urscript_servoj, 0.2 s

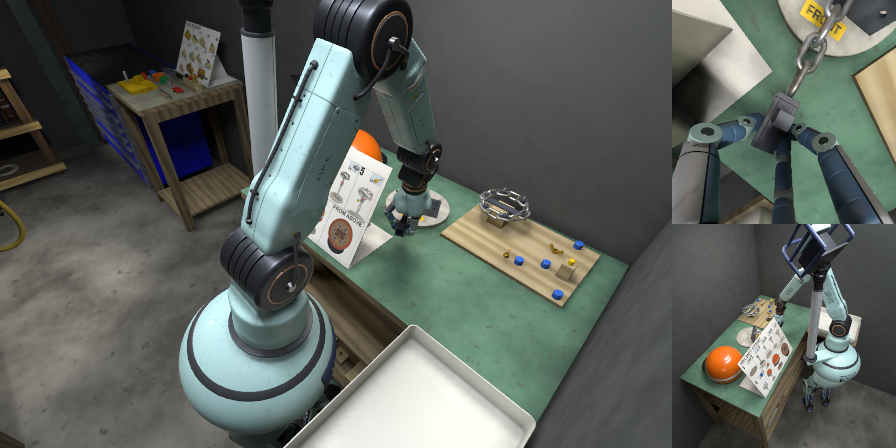R joints -48 21 123 -2 26 69, 269 330 100, 4 12 -99, 95 -32 0, 15, tips 0 -34 147, 4 3 147, -6 3 146. Torso joints 310. Base. Camera 144 -386 738, -7 75 -66, 100 9 -1
servoj([-0.8438, 0.3709, 2.1543, -0.0344, 0.4459, 1.1994])
rq_move(228)
set_thumb([0.000, -0.034, 0.147])
set_index([0.004, 0.003, 0.147])
set_middle([-0.006, 0.003, 0.146])
set_torso([0.310])
set_base([0.000, 0.000, 0.0000])

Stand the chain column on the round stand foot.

servoj([-0.8456, 0.3424, 2.1235, -0.0166, 0.4949, 1.1674])
rq_move(229)
set_thumb([0.000, -0.021, 0.143])
set_index([-0.013, -0.007, 0.135])
set_middle([0.009, -0.005, 0.136])
set_base([0.000, 0.000, -0.0006])
